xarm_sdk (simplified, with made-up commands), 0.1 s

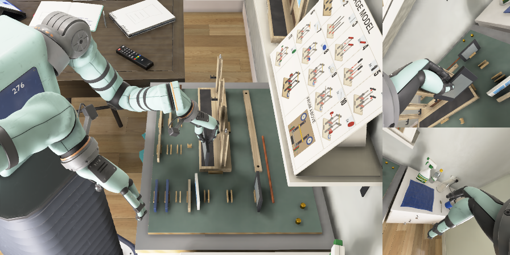R 430 -55 454, 0 0 -100, 100 0 0, 81, tips 13 -10 103, 18 89 104, 3 90 105. L 387 349 179, -1 2 -100, -80 -60 -1, 3, tips 13 -31 104, 18 -46 105, 3 -47 105. Base. Camera 746 -316 1106, -34 56 -76, 85 53 0
right.set_servo_cartesian([429.8, -55.3, 453.7, 179.9, 0.0, 90.0])
right.set_gripper_position(850)
right.move_thumb(12.6, -10.3, 103.3)
right.move_index(17.8, 89.0, 104.3)
right.move_middle(3.4, 89.6, 105.3)
left.set_servo_cartesian([387.3, 348.7, 178.8, -179.7, 1.3, -53.0])
left.set_gripper_position(29)
left.move_thumb(12.9, -31.3, 104.1)
left.move_index(17.5, -46.4, 105.3)
left.move_middle(2.9, -46.9, 105.2)
base.move(0.0, 0.0, 0.0)

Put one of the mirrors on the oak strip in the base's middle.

right.set_servo_cartesian([430.5, -54.9, 453.4, 179.9, 0.0, 90.0])
left.set_servo_cartesian([370.9, 390.4, 208.2, -180.1, 2.3, -54.6])
left.set_gripper_position(0)
left.move_thumb(14.1, -44.4, 99.2)
left.move_index(16.9, -36.8, 102.2)
left.move_middle(3.4, -43.2, 103.6)
base.move(0.1, -0.2, 0.0)
